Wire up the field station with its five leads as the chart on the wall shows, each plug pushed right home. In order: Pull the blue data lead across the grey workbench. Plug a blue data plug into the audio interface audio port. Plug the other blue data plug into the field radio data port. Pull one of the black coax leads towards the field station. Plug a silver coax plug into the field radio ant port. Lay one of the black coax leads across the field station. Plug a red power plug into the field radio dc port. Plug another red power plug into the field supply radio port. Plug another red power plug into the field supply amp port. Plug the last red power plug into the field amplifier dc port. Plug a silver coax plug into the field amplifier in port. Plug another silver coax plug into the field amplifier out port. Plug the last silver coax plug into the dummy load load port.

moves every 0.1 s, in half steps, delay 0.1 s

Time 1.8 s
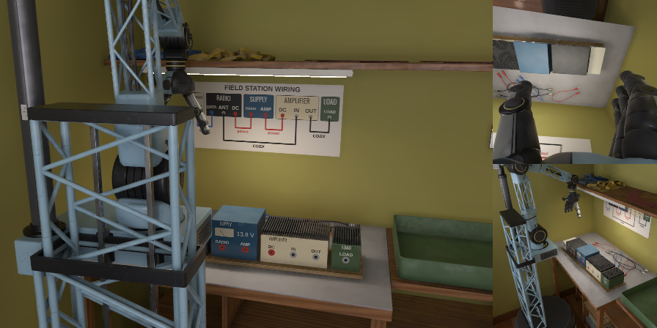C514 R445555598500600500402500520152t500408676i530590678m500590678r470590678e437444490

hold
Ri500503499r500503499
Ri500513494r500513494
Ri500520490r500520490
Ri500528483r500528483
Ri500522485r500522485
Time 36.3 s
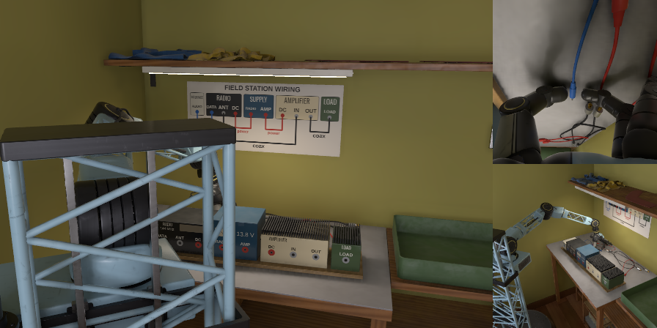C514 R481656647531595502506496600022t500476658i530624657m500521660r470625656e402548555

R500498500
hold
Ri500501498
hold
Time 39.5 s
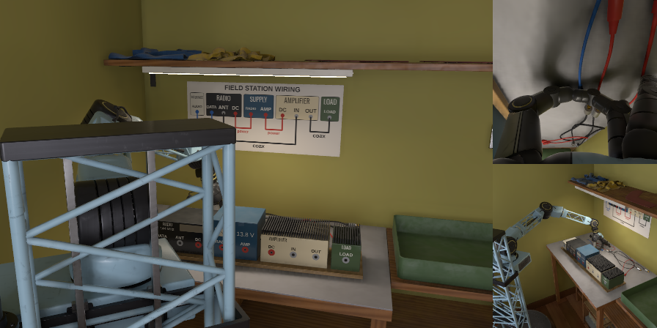C514 R480655648531595504507493600000t500487659i530616665m500504657r470599674e400546554

Ri500492505r500497501
Ri500493505
Ri500494504
Ri500493505
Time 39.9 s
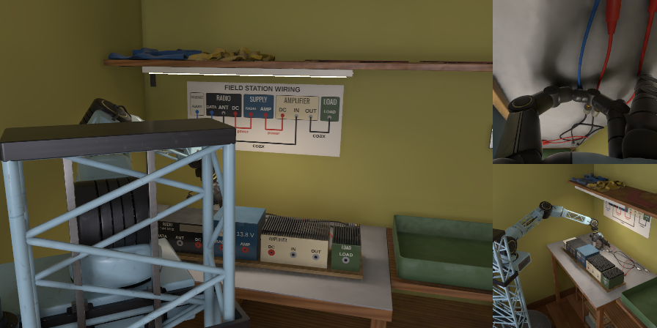C514 R480654648531595505506493600000t500487659i530613667m500504657r470594676e400546554

Ri500495503
hold
R500500500500500500500
Ri500497502
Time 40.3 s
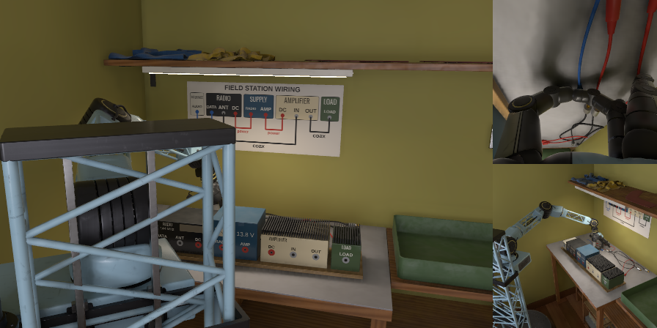C514 R479654648531595505506492600000t500487659i530611668m500504657r470594676e400546554

hold
hold
R500500500500500500500
hold
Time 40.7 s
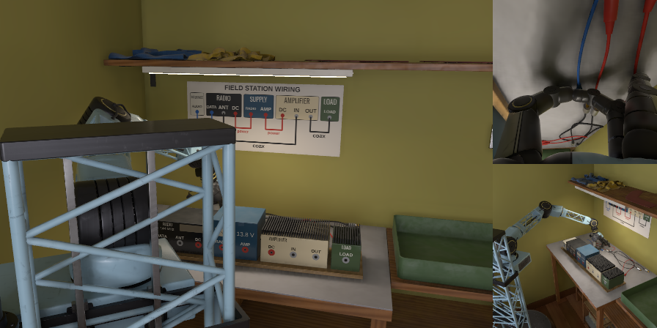C514 R479654648530595507506491599000t500487659i530608670m500504657r470594676e400545554

hold
hold
R500500500500500500500
hold
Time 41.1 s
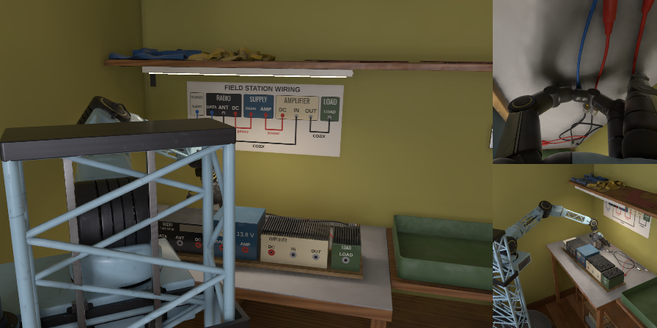C514 R479654648530595507506490599000t500487659i530606672m500504657r470594676e400544553

hold
hold
hold
Rt500519486i500506496m500477483r500503499
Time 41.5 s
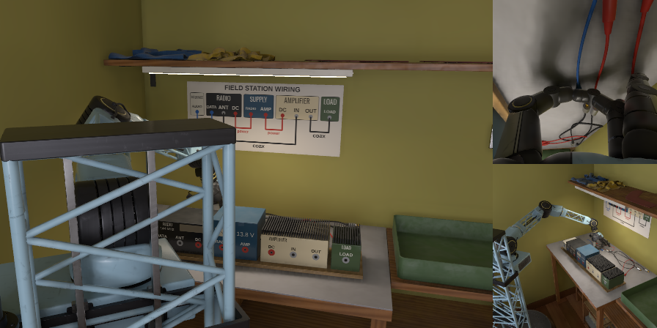C514 R479653648530595508506490599000t500487659i530605672m500504657r470594676e400544553

Rt500509493i500509494m500491493r500513494
Rt500495498i500516488m500509501r500522487
Rt500489500i500512491m500518504r500526482
Rt500490500m500517504r500516489
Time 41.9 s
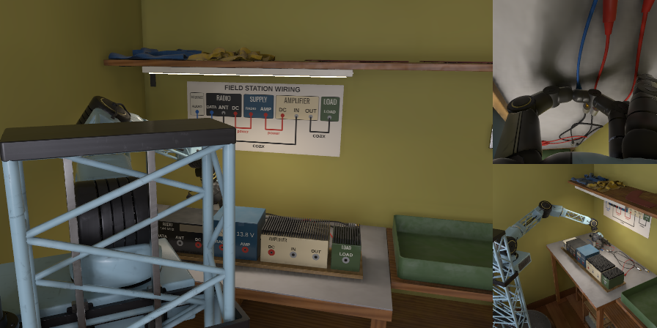C514 R479654648530595507506490599000t500485658i530616664m500507656r470610668e400544553

Ri500505496r500510492
Ri500505495r500504497
hold
Ri500505496r500504497
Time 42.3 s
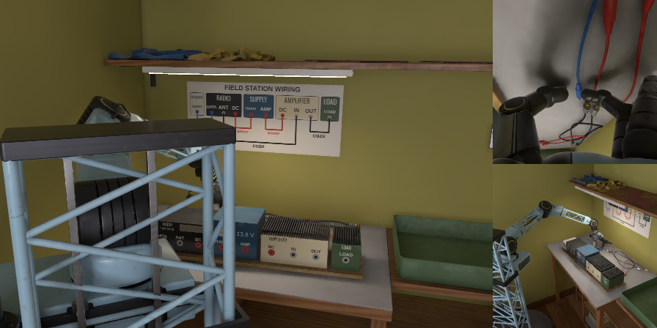C514 R479654648530595507506491599021t500477658i530621660m500521660r470622659e400545553

Ri500503497r500502498
Ri500505496
Ri500502498
R503498499498500499500r500502498
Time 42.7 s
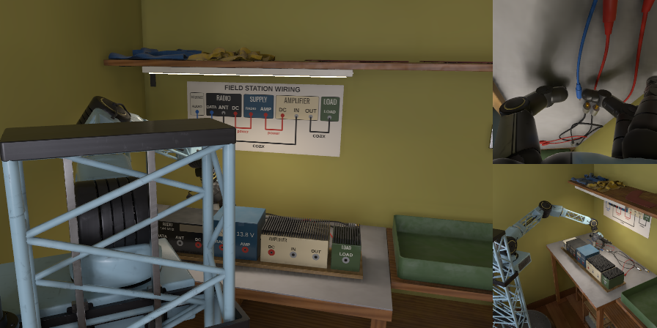C514 R479654648530595507506491599022t500476658i530624657m500522660r470623659e400545553

R507496497497500498500
R510494495497502498500
R510488495r500503497
R508488498501500498500
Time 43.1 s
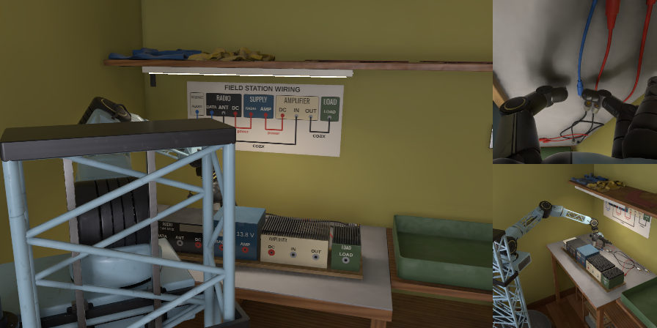C514 R481653647531595505507492599022t500476658i530625657m500522660r470623659e400545554

R503492499
hold
hold
hold
R501500503500498500500
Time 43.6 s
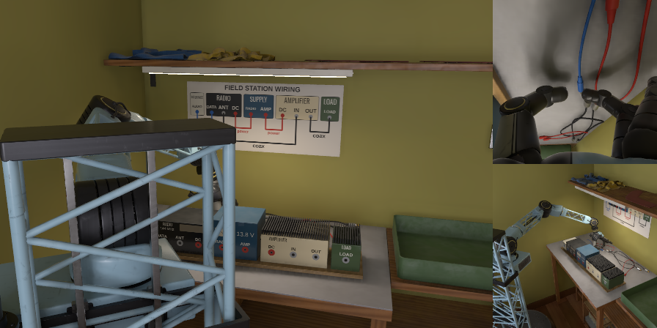C514 R481651647532595506507492599022t500476658i530625657m500522660r470622659e400544553

R501502506502494501500
R502504508502490501500
R501504510502488501500
R500504512502486501500
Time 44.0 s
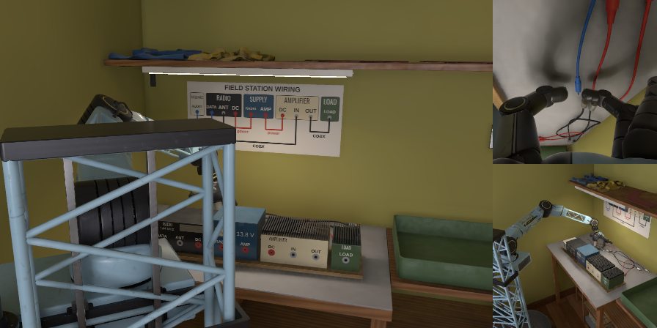C514 R482652649531595509500491600022t500476658i530625657m500522660r470622659e401543554

R501502510502488501500
R502502508500488500500
R501506506500490500500
R501510503
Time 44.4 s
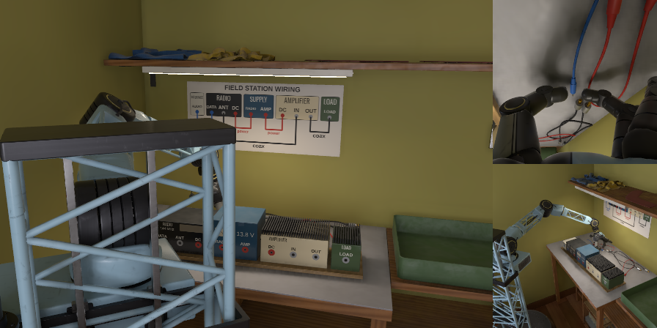C514 R482653651530595511491491599022t500476658i530625657m500522660r470622659e403542554

R500510500
R500512500
R500512500
R500510500
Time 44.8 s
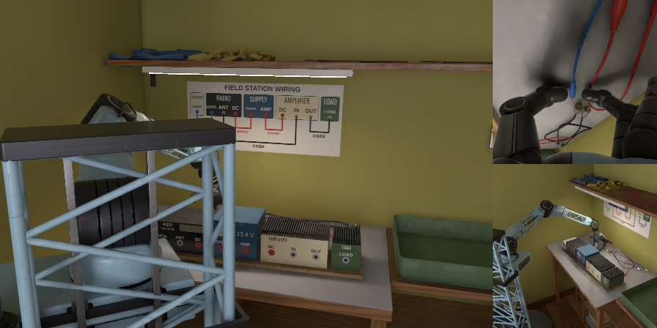C514 R482656651530595512491491599022t500476658i530625657m500522660r470622659e404543554

R500510500
R500500500
hold
hold
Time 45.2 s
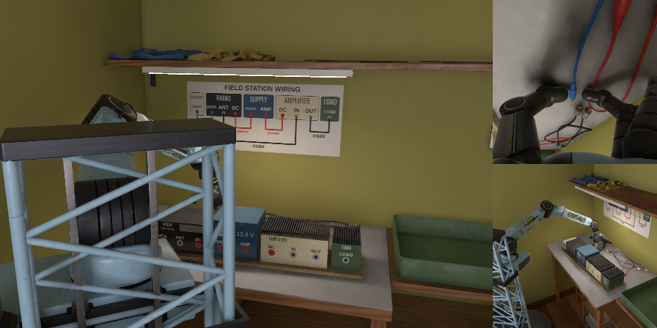C514 R482656651530595511491491599022t500476658i530625657m500522660r470622659e404543555

hold
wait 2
R496500499t500502500m500497500r500502498
R493500500t500505500m500495500
hold
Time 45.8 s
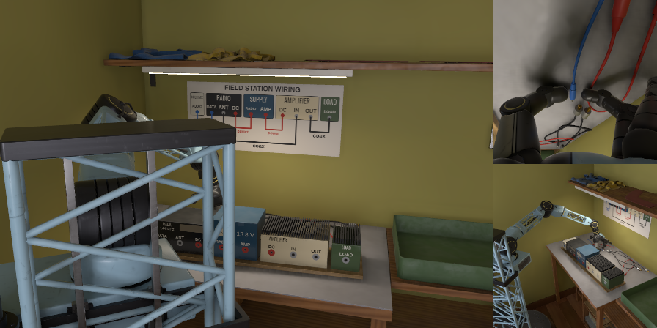C514 R481656651530595512491491599020t500477658i530625657m500520660r470622660e404543554

R498500499t500504500m500495500r500503497
Rt500503500m500495500
Rt500503500m500495500
Rt500504500m500495500
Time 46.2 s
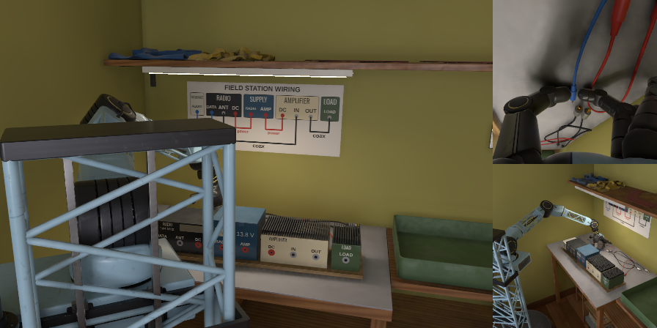C514 R481656651530595512491491599009t500482658i530625657m500514660r470621660e403543554

Rt500504500m500495500
Rt500499500m500498500
Rt500506496i500497503m500489493r500502498
Rt500513491i500493506m500479485r500499501
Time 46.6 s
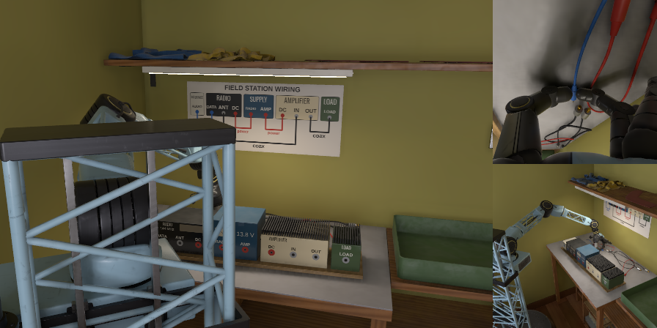C514 R481656651530595512491491599005t500483658i530625657m500511661r470621661e403543554

Rt500515490m500477484r500496503
Rt500517489i500492506m500475483r500495504
Ri500492506r500494504
Rt500518489i500492506m500474482r500493505
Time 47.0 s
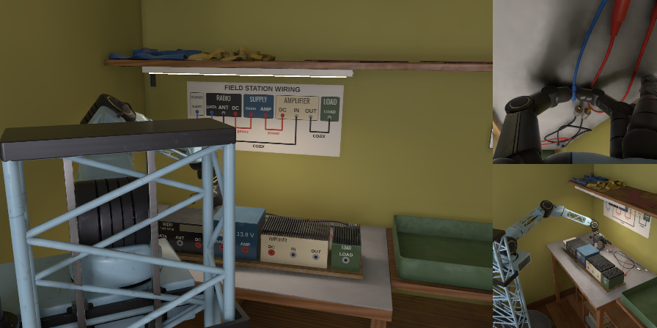C514 R481656651530595512491491599004t500484658i530615665m500511660r470615665e403543554

Rt500518488i500492505m500473481r500493505
Ri500492505r500492505
Ri500507495m500472480r500509493
Ri500516487r500514489
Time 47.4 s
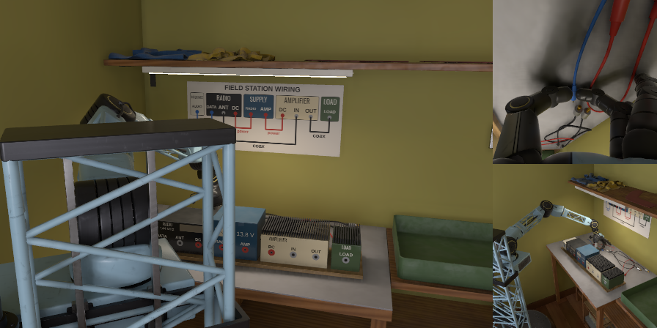C514 R481656651530595512491490599004t500484659i530611668m500511660r470609669e403543554

Ri500517486r500516488
Ri500514488r500510491
Ri500504496
Ri500499501r500503497
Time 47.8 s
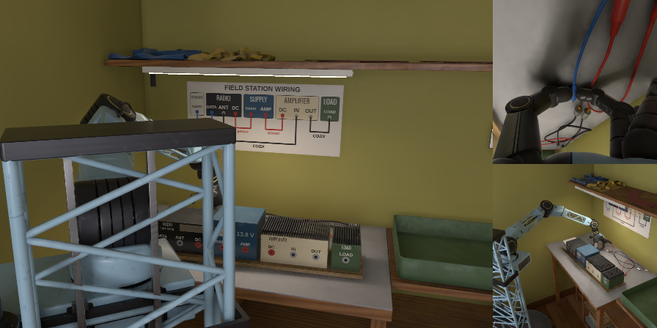C514 R481656651530595512491491599004t500484659i530629653m500511660r470624657e403543554

hold
hold
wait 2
R500484500
R501464498
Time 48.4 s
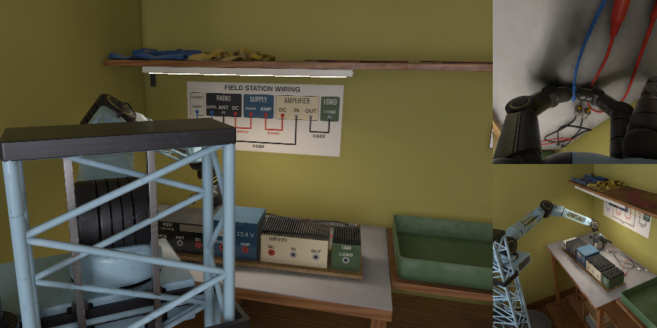C514 R481655651530595512491491599004t500484659i530625657m500511660r470626655e403542554

R502430494500494500500
R504404486500486500500e491430477
R506394476499472497500e489410466
R508404462499460494500
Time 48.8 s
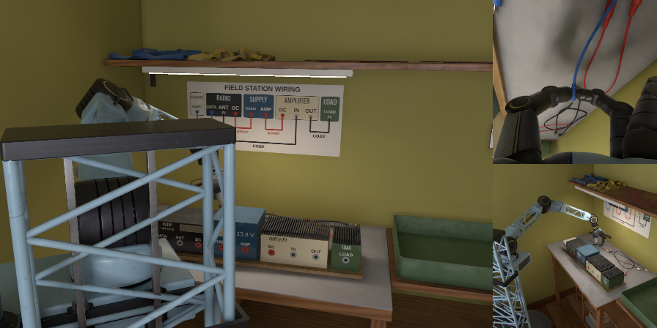C514 R482639649529595514483490598004t500484659i530625657m500511660r470626655e402533551

R510416456497454493500
R512424453497452493500
R510430452499452494500
R512432453499452494500e536398445
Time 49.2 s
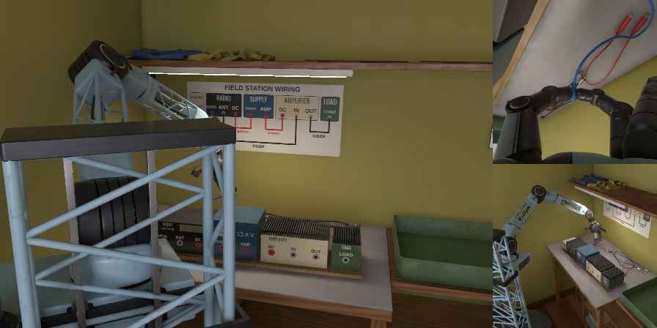C514 R483622639527594523450493586004t500484659i530625657m500511660r470626655e403509541

R513432451499454494500e532410444
R512432453501456496500e534414441
R512430453503460495500
R516426450506464494500
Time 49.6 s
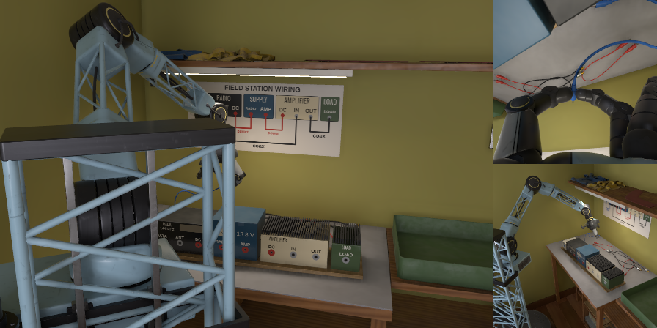C514 R486607629521592532423495563004t500484659i530625657m500511660r470626655e411487528

R518424450507466493500
R517422452509470494500
R517424452510472495500
R516420453512476496500e550436409
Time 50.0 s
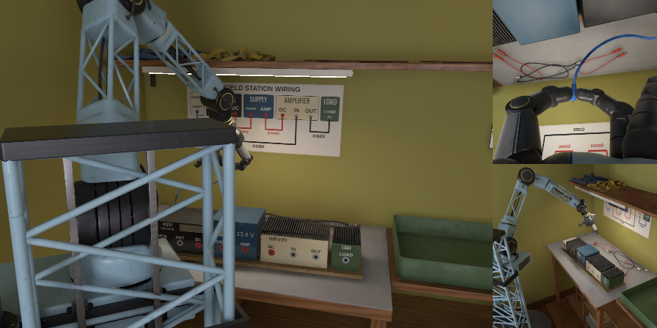C514 R489590618516589543409496542004t500484659i530625657m500511660r470626655e423468510

R515414455515478495500e544442404
R512408460518482495500
R509400465520486494500
R506390473526492493500
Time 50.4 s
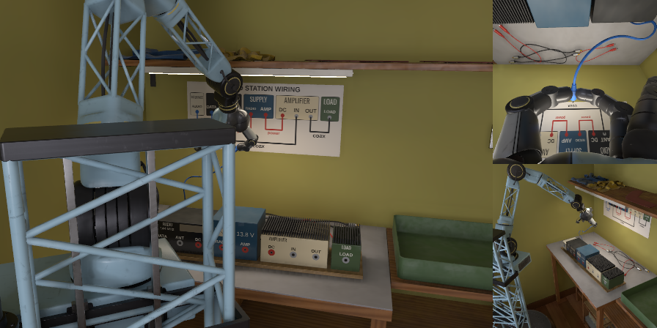C514 R492571609512582556404496527004t500484659i530625657m500511660r470626655e433455488

R500384481529496493500
R500380486530500494500
R502376487525502495500
R503374488519500496500
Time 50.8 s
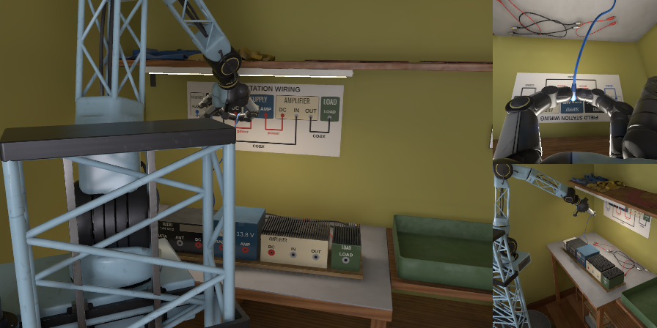C514 R492546605515568572403496523004t500484659i530625657m500511660r470626655e440447464

R503382492511500498500
R506396494506500499500
R508394495503500499500
R512382493
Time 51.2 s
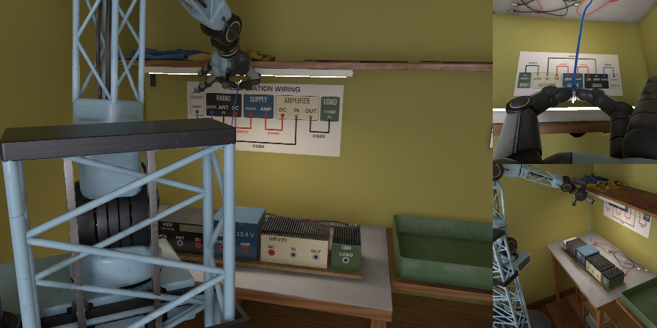C514 R493518604516562577403496523004t500484659i530625657m500511660r470626655e443444446

R515394491
R522450493
R511518498
R483576508
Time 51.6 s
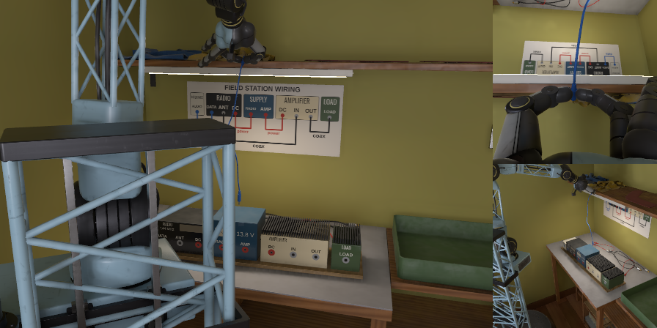C514 R497504602516562577403496523004t500484659i530625657m500511660r470626655e444444442

R449606517
R421608522
R410600525499500502500
R405592524498500503500
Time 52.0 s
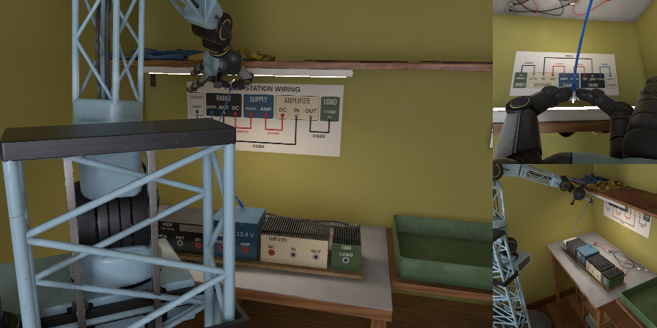C514 R484526606516562577403496523004t500484659i530625657m500511660r470626655e442444447

R403590525497500505500
R400588525495500508500
R400586525492498512500
R401586524494498513500
